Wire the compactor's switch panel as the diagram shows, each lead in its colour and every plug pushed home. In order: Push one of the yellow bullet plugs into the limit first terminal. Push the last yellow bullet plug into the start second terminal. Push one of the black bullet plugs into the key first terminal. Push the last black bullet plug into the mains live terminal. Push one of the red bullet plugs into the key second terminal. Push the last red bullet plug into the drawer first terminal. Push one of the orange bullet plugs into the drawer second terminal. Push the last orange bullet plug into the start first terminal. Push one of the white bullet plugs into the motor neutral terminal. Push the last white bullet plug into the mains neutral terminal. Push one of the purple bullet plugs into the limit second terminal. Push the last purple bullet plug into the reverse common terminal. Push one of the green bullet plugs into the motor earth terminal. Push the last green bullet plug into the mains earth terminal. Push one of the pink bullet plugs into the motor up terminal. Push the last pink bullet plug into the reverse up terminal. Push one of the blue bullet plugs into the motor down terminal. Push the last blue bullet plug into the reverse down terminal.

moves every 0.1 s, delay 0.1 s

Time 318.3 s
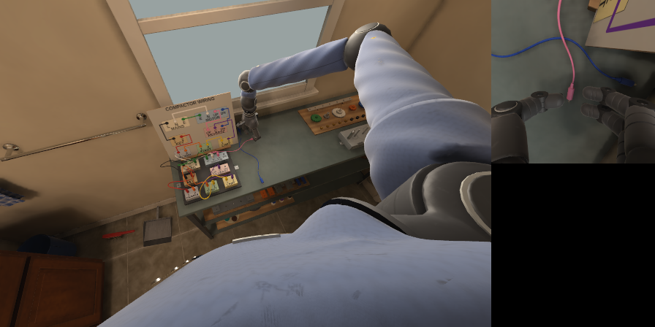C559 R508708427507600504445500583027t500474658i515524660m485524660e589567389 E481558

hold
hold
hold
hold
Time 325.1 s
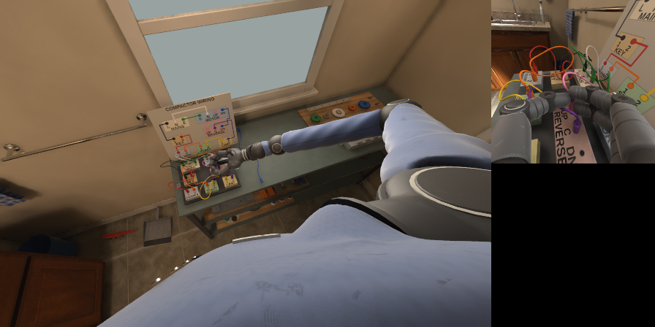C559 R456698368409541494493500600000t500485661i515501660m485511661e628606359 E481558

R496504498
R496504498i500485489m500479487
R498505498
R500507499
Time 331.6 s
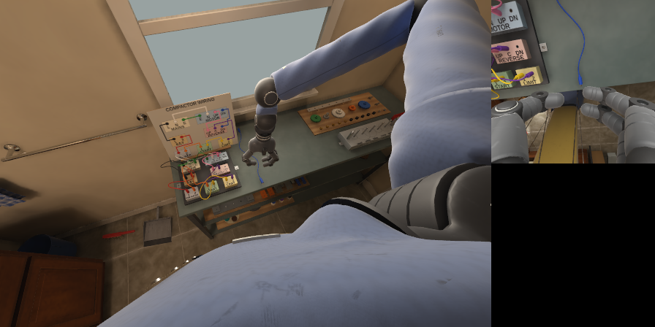C559 R516679360496600492599505513028t500474659i515524660m485524660e612542382 E481558

R505531498500489498500
R502537499501495499500
R502544498e493529502
R501540499e499530499
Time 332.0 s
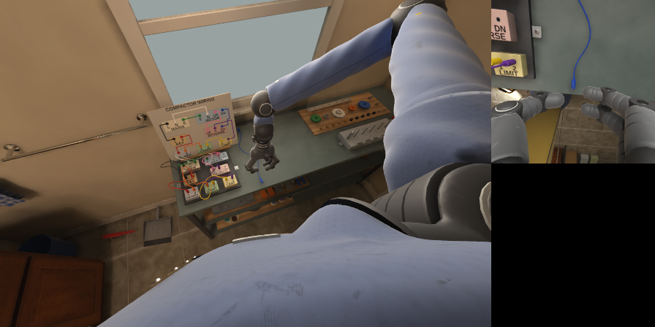C559 R519693359503600491593500538028t500474659i515524660m485524660e607552384 E481558

R501536499e508537494
R501527499e509532493
R501517499e505517496
R499507499
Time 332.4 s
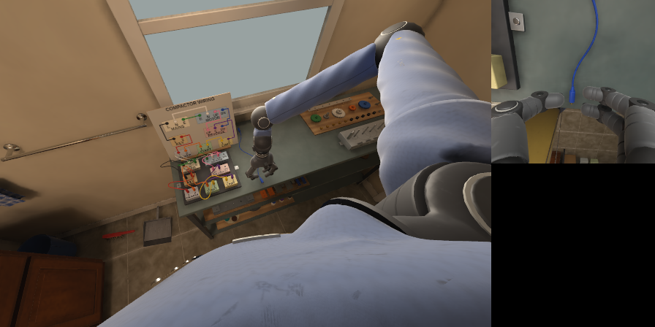C559 R520708359504600492593500538028t500474659i515524660m485524660e607565383 E481558

hold
hold
hold
R499503499t500503500i500497500m500497500
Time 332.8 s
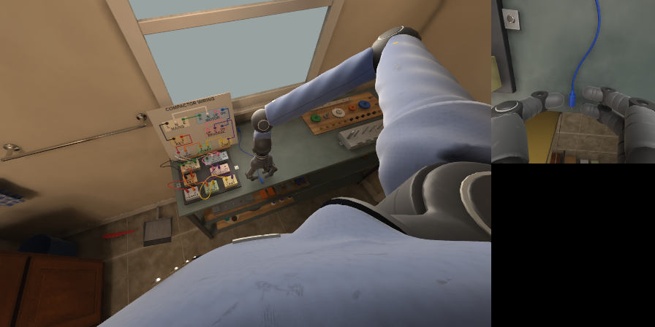C559 R520711359503600492593500538028t500474659i515524660m485524660e606566383 E481558

R498508499t500505500i500495500m500495500
R498512498i500495500m500495500
R498512499500499500500t500504499i500495500m500495500
R499508499t500503499i500495500m500495500
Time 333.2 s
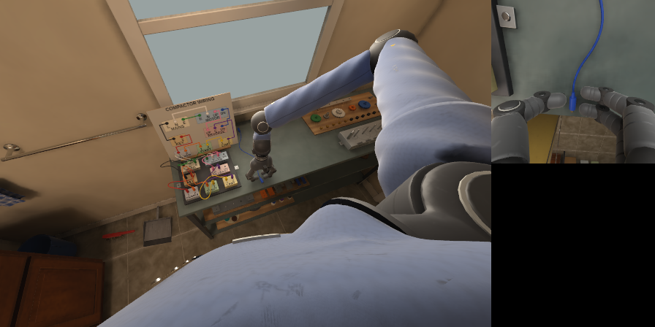C559 R519714359503600492593500538020t500478659i515520660m485520660e605569384 E481558

Rt500503500i500495500m500495500
Rt500503500i500495500m500495500
Rt500504500i500495500m500495500
Rt500504500i500495500m500495500
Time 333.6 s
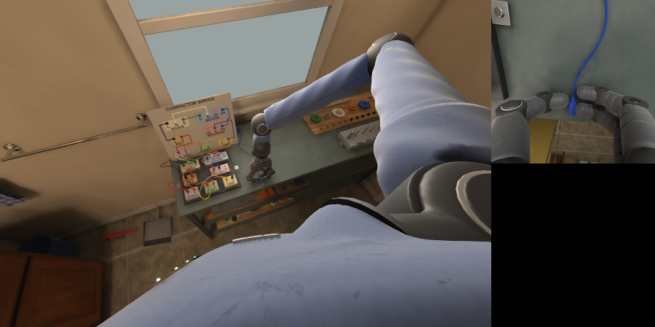C559 R519716359503600492592500539010t500482659i515515660m485514660e605570383 E481558

Rt500504500i500495500m500495500
Rt500499500i500495500m500500499
Rt500503498i500498499m500496498
Rt500504498i500498499
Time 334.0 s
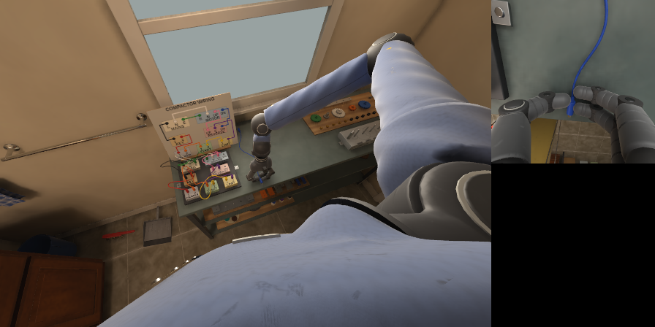C559 R519716359503600492592500539004t500484659i515509660m485512661e605570383 E481558

hold
Rt500504498i500499499
Rt500505497i500498498m500495498
hold
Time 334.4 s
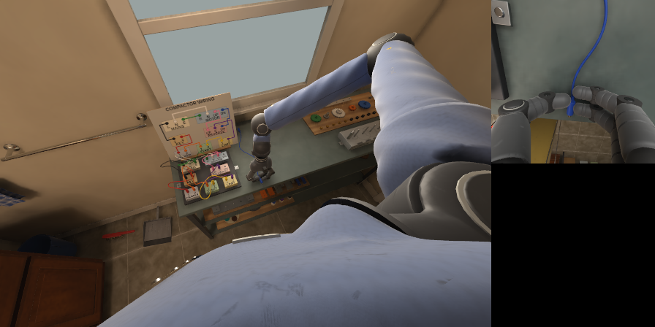C559 R519716359503600492592500539003t500485659i515508660m485511660e605570383 E481558

hold
Rt500506497i500497499m500494498
hold
Rt500507496m500493497
Rt500508496i500497498m500492497
hold
Rt500509495i500496497m500491496
hold
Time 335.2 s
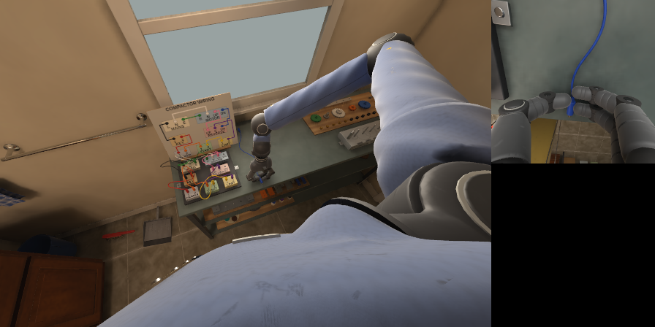C559 R519716359503600492592500539001t500485659i515507659m485511661e605570383 E481558

R499496499
R499491499500501500500t500510494i500495497m500490495
R499483500500502500500
R499476501500504500500
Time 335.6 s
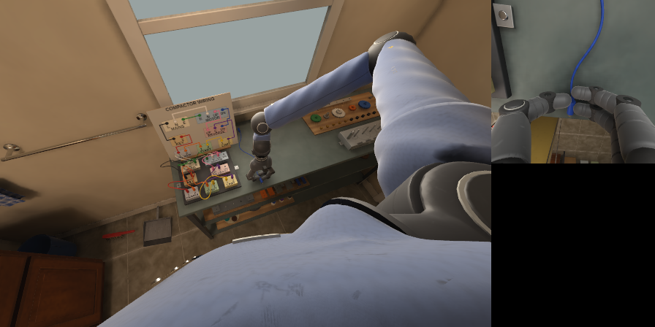C559 R519714359503600492593500538001t500485659i515506658m485511661e605569383 E481558

R498471507502511499500t500512493i500494497m500489494
R497468515503519498500e505481500
R495467523504528497500t500513492i500494497m500488494e504480501
R493466528505534497500e502481501
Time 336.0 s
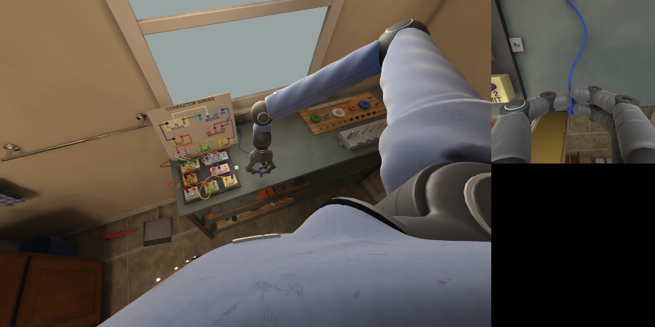C559 R519703363503600494597499523000t500486659i515505658m485511660e608562383 E481558

R493466530505538497500t500514491i500494497m500486494e504484500
R493466532506540498500e504483500
R494467531506540499500e501482500
R494468529506540499500t500516489i500493496m500485492
